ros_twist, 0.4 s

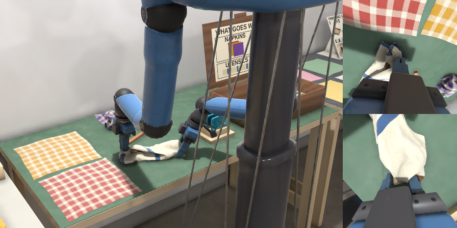R 374 -55 818, 24 37 -90, 84 -53 1, 44. L 493 135 848, 11 1 -99, 99 0 11, 2. Base. Camera -818 840 1678, 74 -53 -42, -59 -81 -1

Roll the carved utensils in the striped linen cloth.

right_twist: {linear: {x: 0.005, y: 0.000, z: 0.007}, angular: {x: -0.01, y: -0.03, z: -0.01}}
right_gripper: {position: 0.034}
left_twist: {linear: {x: -0.003, y: -0.001, z: -0.001}, angular: {x: -0.03, y: 0.02, z: 0.01}}
left_gripper: {position: 0.003}
cmd_vel: {linear: {x: 0.000, y: 0.000}, angular: {z: 0.000}}
